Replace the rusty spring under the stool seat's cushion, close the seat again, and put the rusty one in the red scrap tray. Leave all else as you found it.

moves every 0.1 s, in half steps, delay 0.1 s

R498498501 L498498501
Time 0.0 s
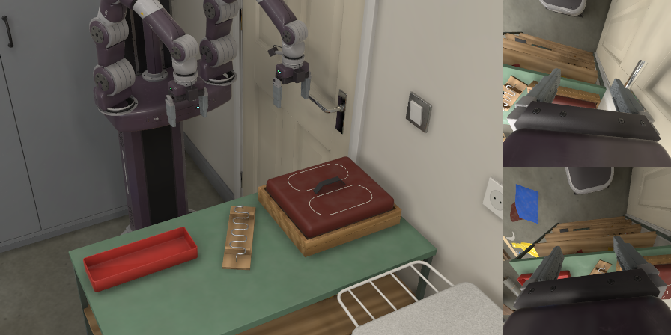C537 R457768671501600500586500551094e409678708 L537772704499600500586501552094e494681748

R498494501 L498494501
R498486501e500486500 L498486501e500486500
R498474501e502472499 L498472501e500472498
R498462501e502460499 L498460501e500460498
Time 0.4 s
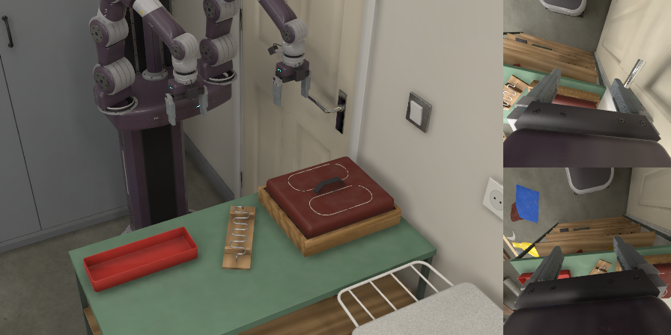C537 R457766671501600500586500551094e408677708 L537770704499600500586501552094e494680748

R500450502e498456501 L498450501e500456502
R500444502e495456503 L498444501e497454503
R498446501e498456501 L498448501e498454501
R498454500e500456500 L498454501e500456500
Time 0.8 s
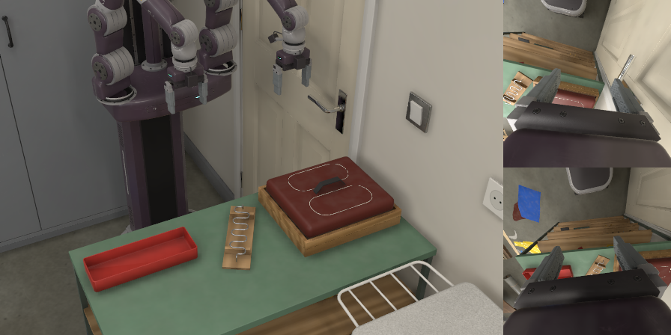C537 R457756671501600500586500551094e408668708 L537759704499600500586501552094e494671748

R498456500e500456500 L500456500e500456500
R498458501e500458500 L500456500e500458500
R498456501e500456500 L498456501e500458500
R500454502e500456500 L498454501e500456500
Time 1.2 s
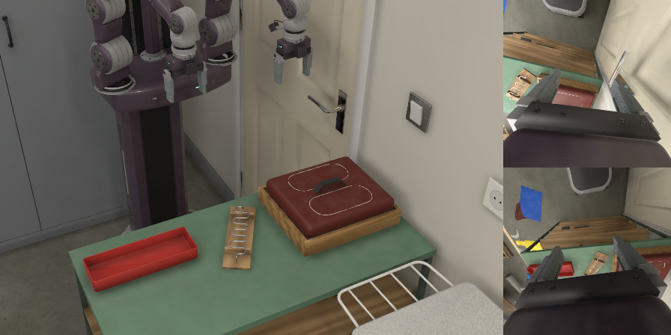C537 R457746671500600500586500551094e408659708 L537750704499600500586501552094e494661748

R498454501e500456500 L498454501e500456500
R498454501e500456500 L498454501e500456500
R498458501e500456500 L498456501e500458500
R498458501e500458500 L498456501e500458500
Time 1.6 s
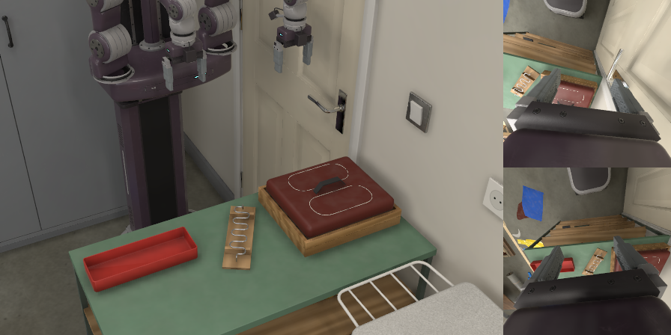C537 R457737671501600500586500551094e408649708 L537740704499600500586501552094e494652748

R498460500e502458499 L500460500e500460498
R498470501e505460497 L498470501e505462495
R500484502e505474497 L498482501
hold
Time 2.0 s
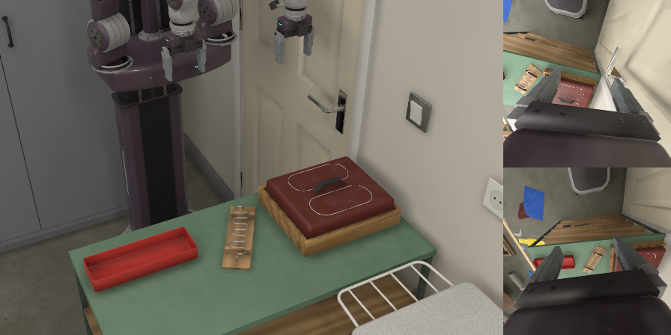C537 R457730671501600500586500551094e408640708 L537733704499600500586501552094e494643748

hold
R498496501
hold
hold
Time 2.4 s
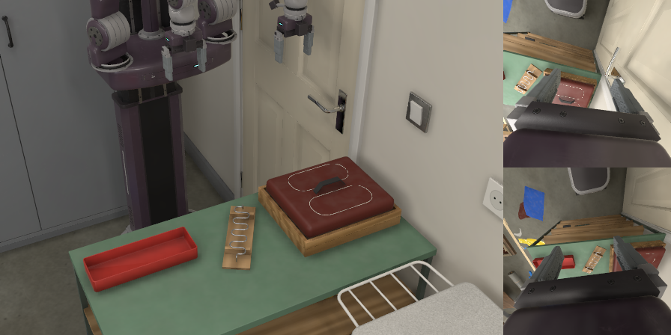C537 R457730671500600500586500551094e409639708 L537733704499600500586501552094e494642748

R504506499500496500500 L494504501500504500500
R514518493500488500495 L490512500500512500493
R526532486500478500500 L482524498500522500500
R538546480500470500496 L474534498500530500496
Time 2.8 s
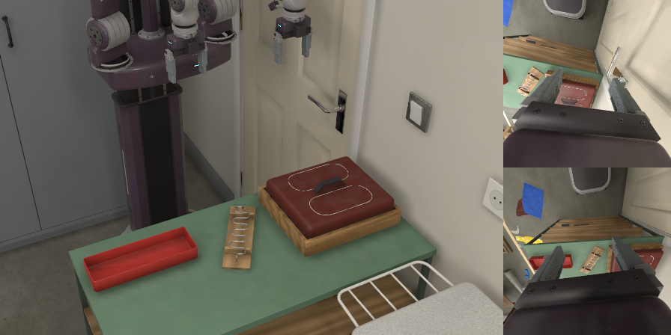C537 R460732670500600500583500556089e411640706 L535735704499600500588501547087e494642747

R544554480500464500500 L472538497500534500500
R546556480500462498497 L472538497500536500496
R544556480499462498500 L470538497500536500500
R544556480499462498496 L469538499498538500496
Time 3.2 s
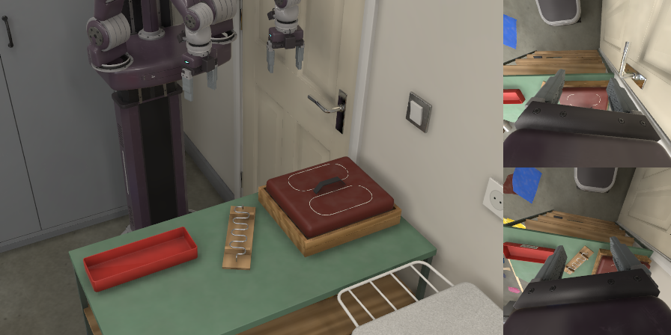C537 R469744665500600501565500576082e422645698 L530744703499600501597500523079e494643745

R545554478499462498500 L469536499498538500500
R545554478499462498497 L471534499500536500496
R544554480500462498500 L474534498500536500500
R544556480500462498497 L472536497500538500496
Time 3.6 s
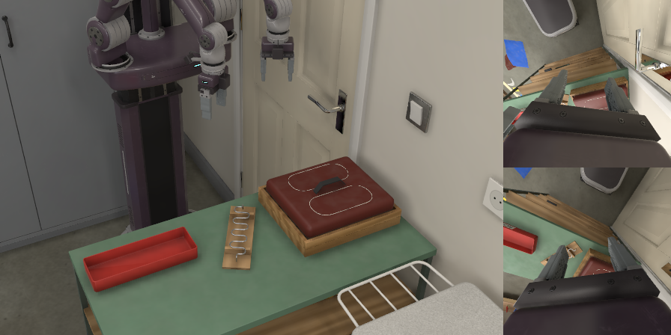C537 R479756660500600500542500591075e434653691 L524752702500600501600500495071e494645742

R545554478499464498500 L472534497500536500500
R544554480498462500496 L472532497500536500496
R544554480498462500500 L474534498498536500500
R545554478499462498497 L474534498498536500497
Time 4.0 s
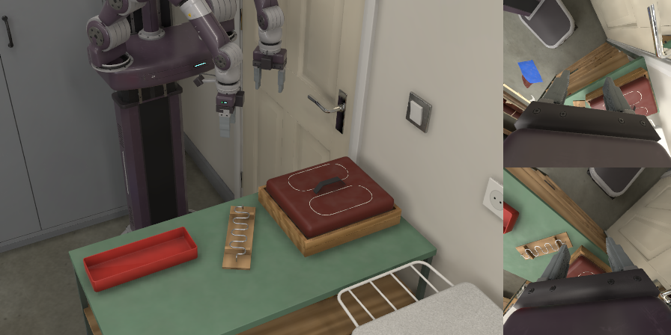C537 R489768655499600500515500599068e444664685 L518760701500600501595500468063e495647738

R545554478499464498500 L474534498500536500500
R546556478500464498500 L472534497500536500496
R540548481500468498500 L472534497500538502500
R528536486499476498500 L472534497500538502496
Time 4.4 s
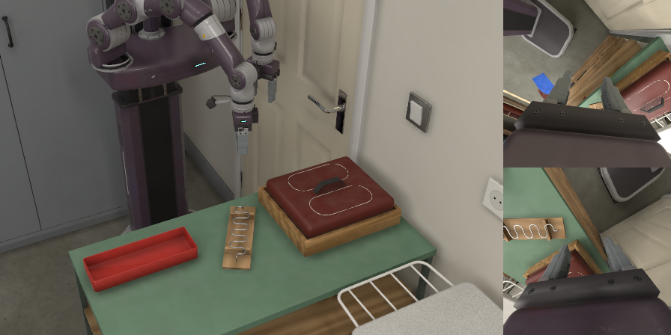C537 R499780650499600501488499599065e453677680 L513768700500600501582500443056e495650733

R516520492499486498500 L472534497498536500500
R507506498499494498497 L472534497498536500496
R500498500499498498497 L472534497500536500500
L472536497500536500495
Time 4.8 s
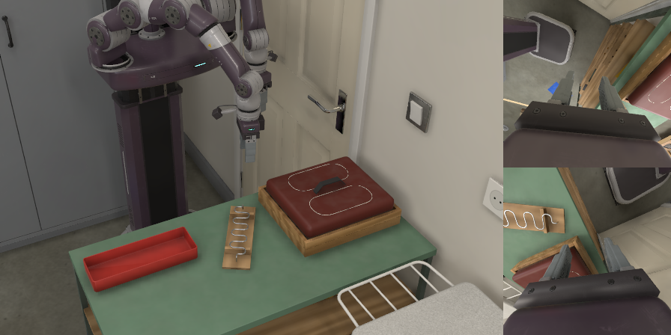C537 R502784649500600500479500598062e456684678 L508776700500600500564500423048e495654727

L470538497498538500500
L470538497498536500496
L470538497500536500500
L470538497500536500500
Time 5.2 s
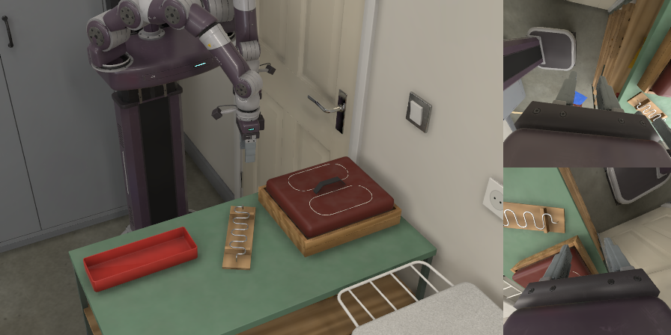C537 R502784649500600500479500598062e456684678 L502785699500600500540500409039e494660721

L474532498498530500500
L480524497498522500500
L485514501500512500500
L494504501500504500497
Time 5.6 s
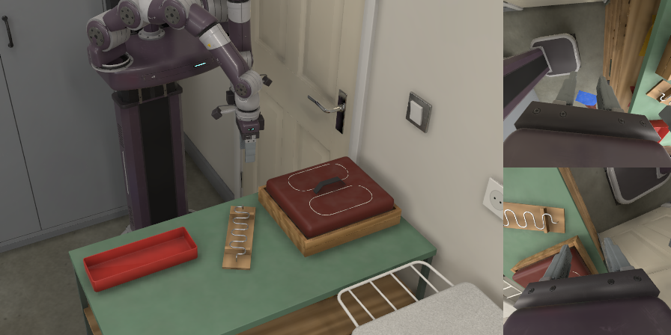C537 R502784649500600500479500598062e456684679 L497792698501600500521500402039e492665715

L498500501498500500497
hold
L500498502500500500500
hold
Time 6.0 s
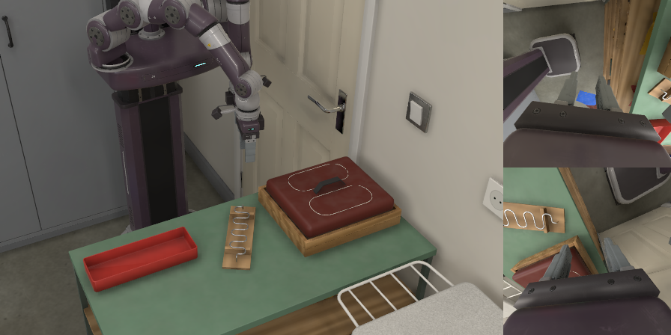C537 R502784649500600500479500598062e456684678 L497792698501600500520500402036e491666715

hold
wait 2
R498496501 L498498501
R497496503 L496496501
R497496503
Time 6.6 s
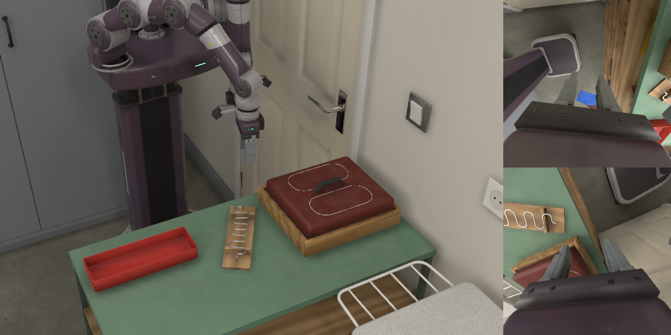C537 R502784649500600500479500598062e456684679 L497792698501600500520500402036e491666715

L498498501
hold
hold
B501500501
B507500505
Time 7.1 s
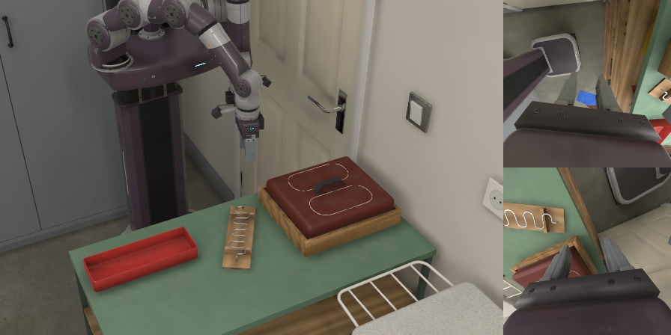C537 R502784649500600500479500598062e456683679 L497792698501600500520500402036e491666715

B518500511
L500500498 B530501519
B540502526
B549502531
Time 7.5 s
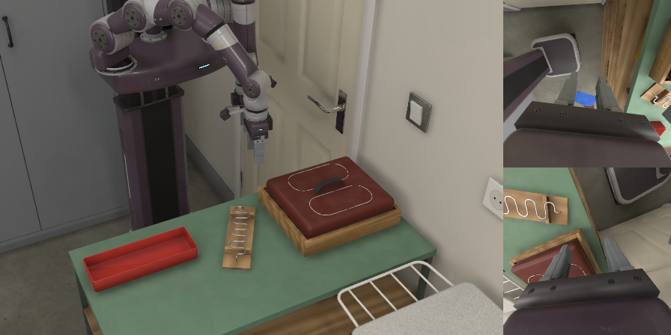C537 R510783645501600500475501597062e462684674 L503791694501600500524500403036e496666711

B555503535
B558503537
B559503538
B556503536
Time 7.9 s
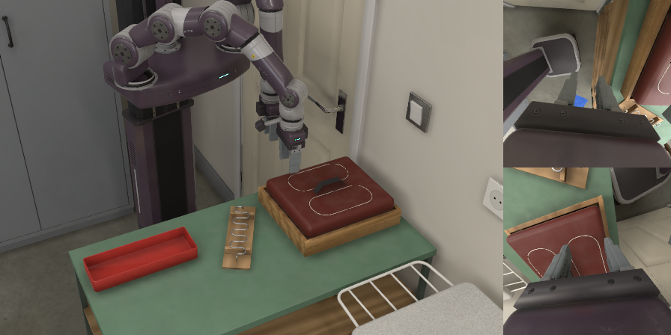C537 R535784634500600500465500594062e483684659 L523792682501600500534500406036e513666699

B550502532
B543502528
B533501522
B522501514
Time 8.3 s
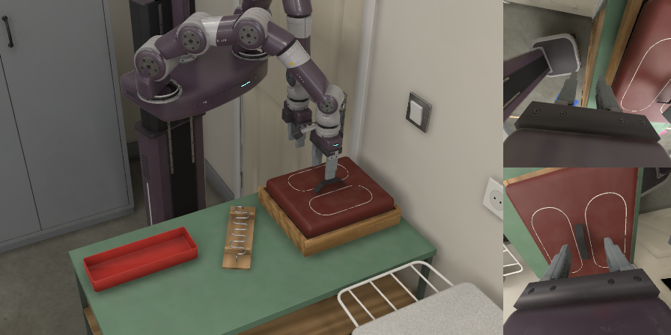C537 R558784627500600500457500590062e504683647 L541792674500600500543500410036e530666690

B510500506
hold
hold
hold
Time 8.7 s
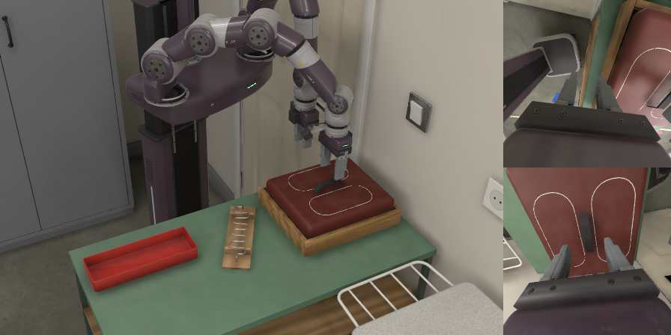C537 R562784627500600500455500589062e510683644 L544792674500600500544500410036e535666688

hold
hold
hold
hold
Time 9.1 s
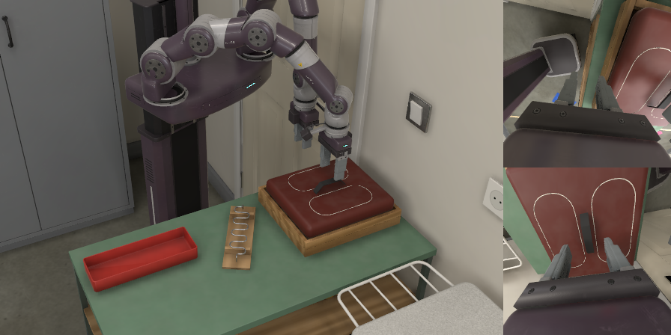C537 R562784626500600500455500589062e510684644 L545792673500600500544500410036e535666688

hold
R498508501
R498522500
R498534500500502500500
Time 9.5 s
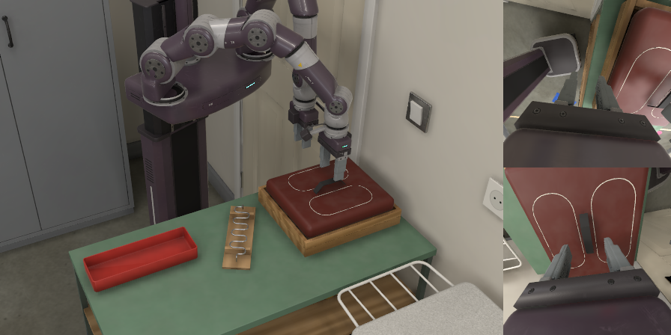C537 R562785627500600500455500589062e511684644 L544792673501600500544500410036e535666688

R498540500
R498544500
R496544501
R498530501
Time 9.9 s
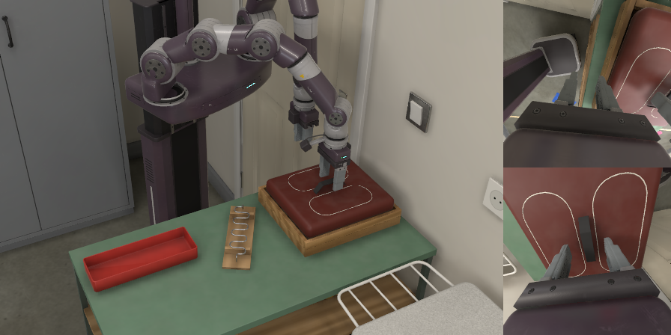C537 R562794626500600500456500590062e513690643 L545792673500600500544500410036e535666688

R498514501
hold
hold
hold
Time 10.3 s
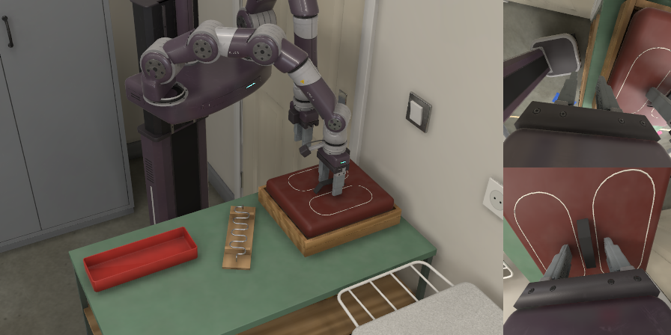C537 R562798627500600500456500590062e514693643 L545792673500600500544500410036e535666688

R498498500500500500460
R498498500500500500460
R498498501500500500460
R498498501500500500487
R498498501500500500492
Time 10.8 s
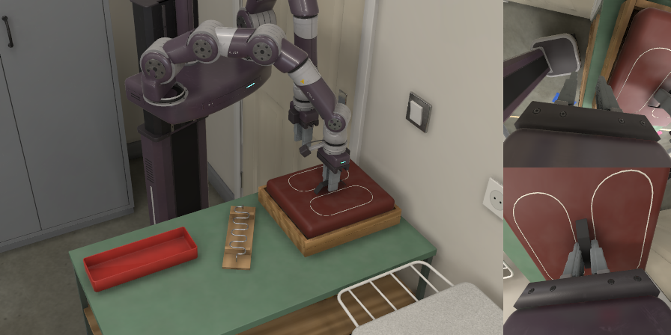C537 R562798626500600500456500590018e514693643 L545792673500600500544500410036e535666688

hold
R498494501
R498480501500500500504
R497462497
R481448483
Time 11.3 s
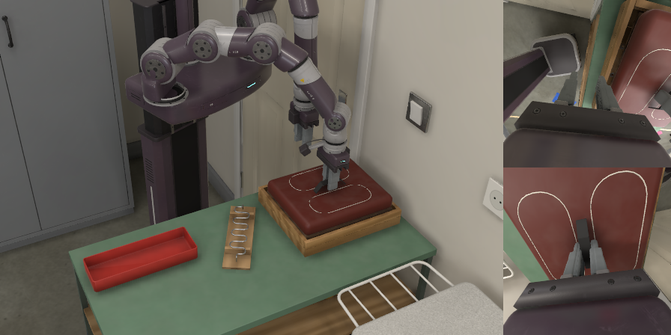C537 R562796626500600500456500590016e513692643 L545792673500600500544500410036e535666688

R461446466
R440462444
R424484430
R414496423
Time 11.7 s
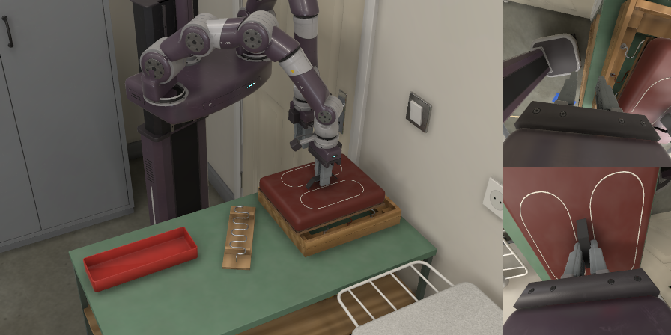C537 R552788618500600500456500590016e508683639 L545792673500600500544500410036e535666688

R414496421
R416496422500500500500
R416498424
R416498424
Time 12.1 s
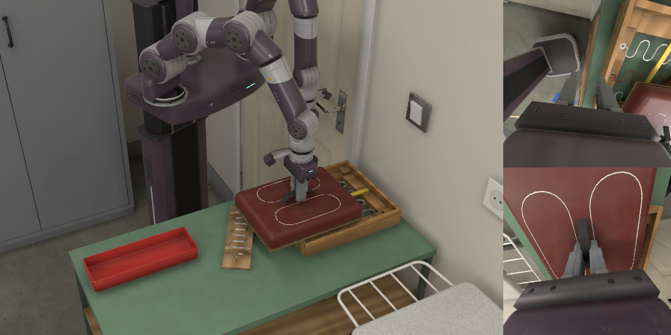C537 R534788601501600500455500589015e499678629 L544792673500600500544500410036e535666688

R416496422
R416498424
R416498422
R416496422
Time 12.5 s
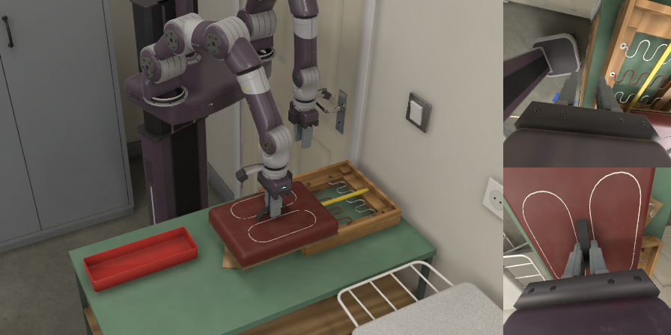C537 R516789585500600500455500589015e489677618 L544792673500600500544500410036e535666688

R416496422
R418498422
R418498422
R416496422
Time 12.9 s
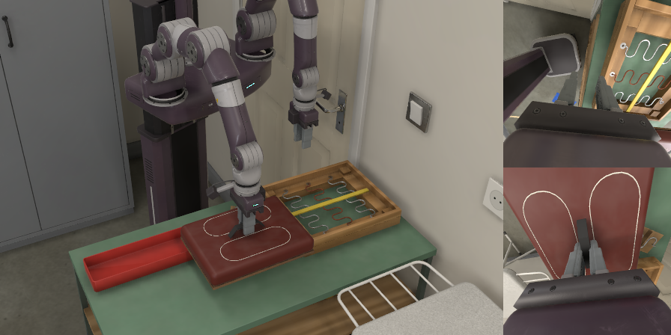C537 R498790568500600501455500589015e478679608 L544792673501600500544500410036e535666688

R418498424
R418496422498500500500
R418496424
R418496424
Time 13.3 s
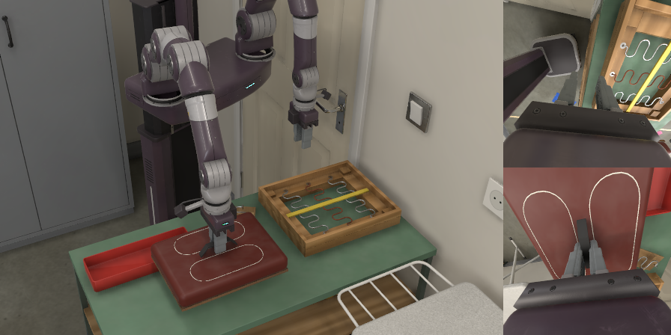C537 R480790552501600501455499589015e466683600 L544792673501600500544500410036e535666688

R416498422
R418498422
R425500428
R445510447
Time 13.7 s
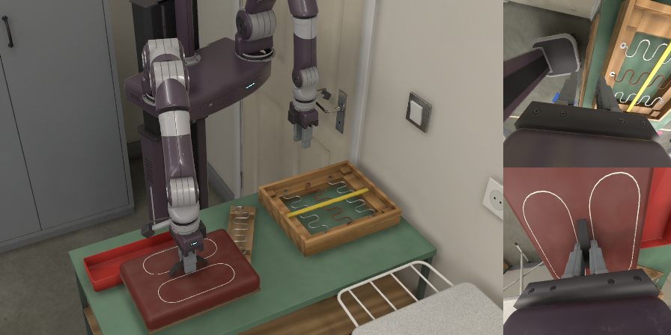C537 R463791536501600501455499589015e455692592 L544792673501600500544500410036e535666688

R468520472
R486514490
hold
hold
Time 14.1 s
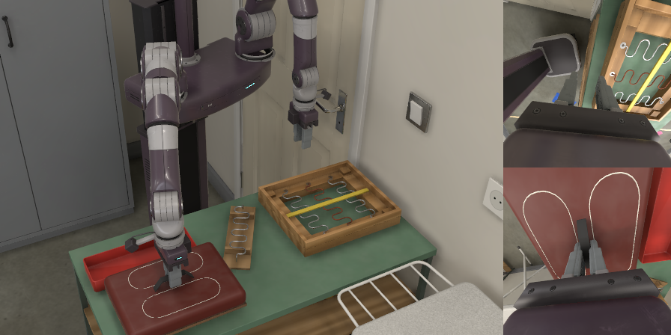C537 R456795530500600500455500589015e450701589 L544792673501600500544500410036e535666688

hold
hold
hold
R501492502
R503492505
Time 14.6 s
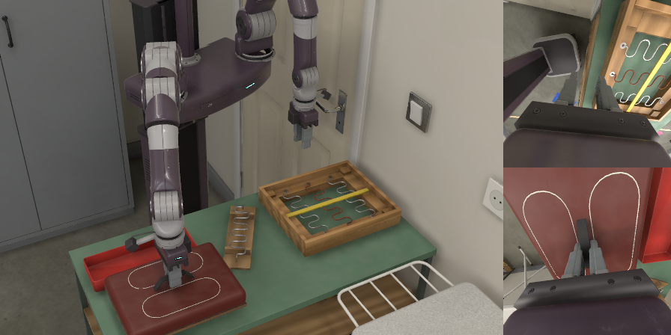C537 R456795530500600500455500589015e450701589 L544792673501600500544500410036e535666688

R503492505500498500500
hold
hold
hold
R499508504 L511502488
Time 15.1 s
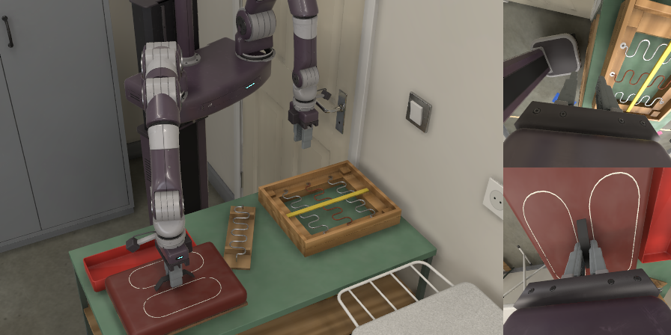C537 R457795530500600500454500589015e451701589 L544792673501600500544500410036e535666688

R501524504 L522504468
R501536504 L538508445
R501536502 L548512431
R499530504 L554514423
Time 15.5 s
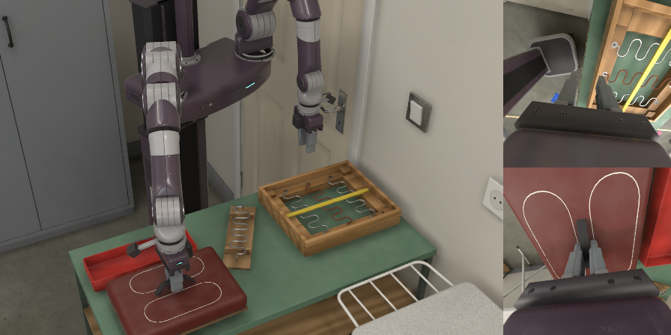C537 R457800530500600500454500589015e451705588 L549793666500600501544500410036e537668685

R499518504 L554512421
R499508504 L555512419
R501504506500502500540 L554514421
R501500506500502500540 L555516419
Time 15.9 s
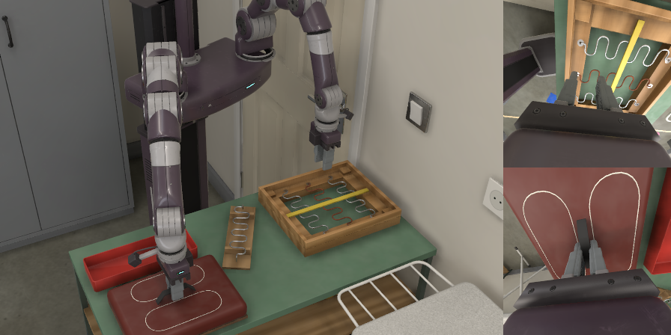C537 R457807530500600500454500589015e451710587 L560796649500600501544501410036e542677678

R499498504500500500539 L551522426
L535532449
L518538476
L506526493
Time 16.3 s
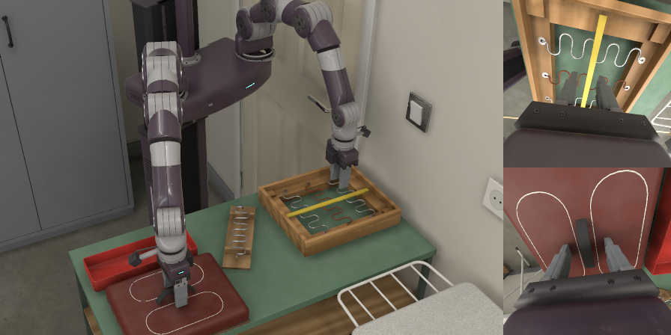C537 R457807530500600500455500589062e451710587 L569802633500600501544501410036e546690671

L500510502
hold
R501498504 L499500504
hold
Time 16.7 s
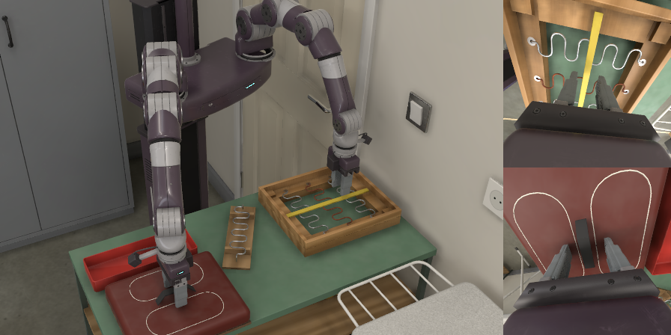C537 R457807530500600500455500589062e451710587 L570805632500600500544500410036e547693670

hold
hold
hold
R499496504 L501496504
R499496506
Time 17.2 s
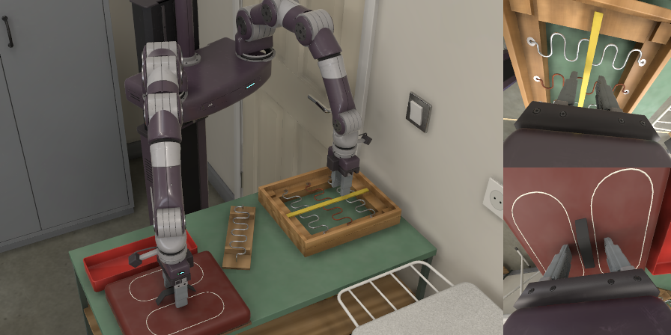C537 R457807530500600500455500589062e451711587 L570806632500600500544500410036e547693670

L501498504
hold
hold
hold
R500476502 L499508504
